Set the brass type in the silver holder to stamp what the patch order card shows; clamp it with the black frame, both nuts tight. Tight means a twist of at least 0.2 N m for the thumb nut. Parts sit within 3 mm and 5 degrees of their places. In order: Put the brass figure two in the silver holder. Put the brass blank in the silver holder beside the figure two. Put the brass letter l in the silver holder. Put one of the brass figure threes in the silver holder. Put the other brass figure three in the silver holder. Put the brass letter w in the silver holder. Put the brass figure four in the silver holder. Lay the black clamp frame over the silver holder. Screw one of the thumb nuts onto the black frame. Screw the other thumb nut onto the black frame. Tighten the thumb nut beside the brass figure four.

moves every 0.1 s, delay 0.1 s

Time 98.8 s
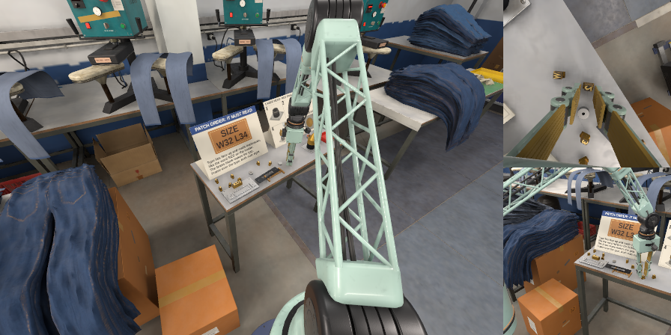C543 R551700481500600500490500401027e546524408

hold
hold
R500500499501500500473
hold
hold
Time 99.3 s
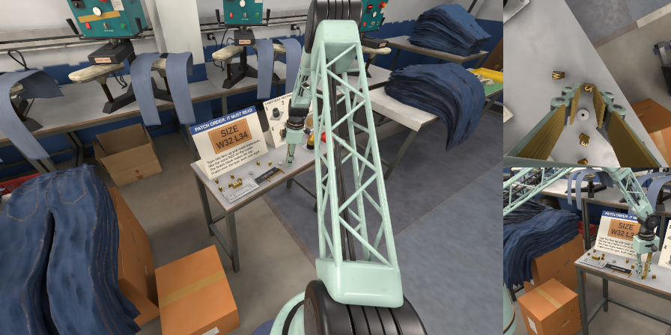C543 R551701481500600500491500400026e546524408

hold
hold
hold
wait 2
R500493500
R500485500
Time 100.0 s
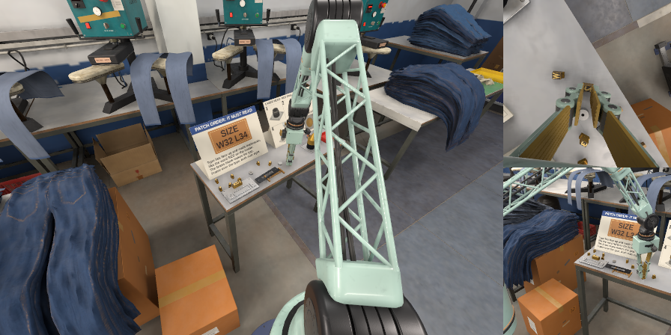C543 R551700481500600501491500400014e546523407

R499474500
R497471498499499500500
R488479490498497500500
R478491482499493500500
R464499472499489500500
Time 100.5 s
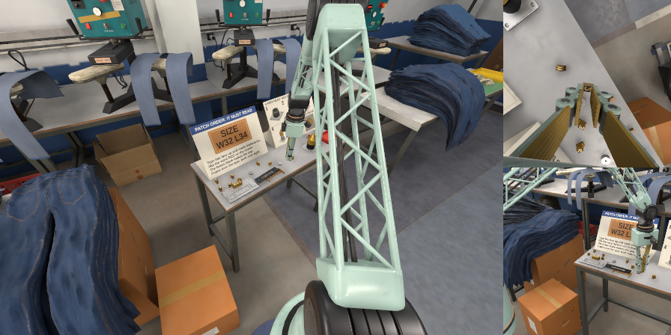C543 R547689478500600501496501400014e543514402

R454499464499486500500
R449499459499485500500
R448500459499484500500
R448500458498484501500
R448500459498484501500
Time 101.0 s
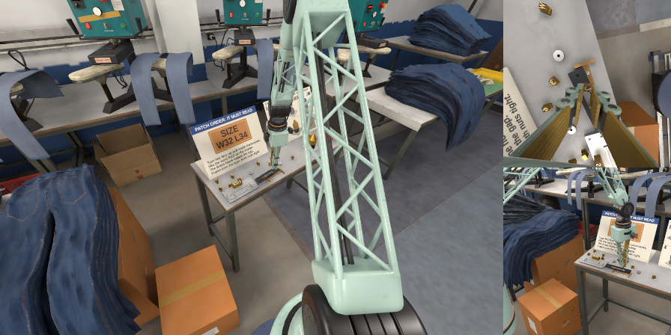C543 R523689460501600502520502402014e529505397

R448500459497484501500
R448500459497484501500
R449500459498484501500
R450500459498484501500
R456500465498486501500
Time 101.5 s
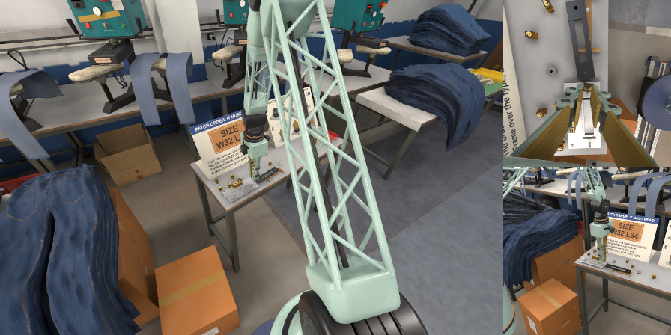C543 R494689436501600501550501414014e505497387

R465501473498489501500
R479506483498493502500
R490511492
R497514498
R500513501
